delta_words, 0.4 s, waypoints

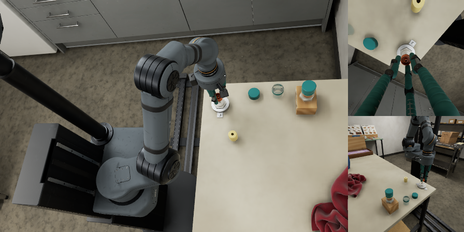R -128 1032 534, 0 100 0, -34 -1 -94, 31. Base. Camera 1116, -26 88 40, 96 28 0

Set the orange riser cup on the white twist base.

R down 6 close 5
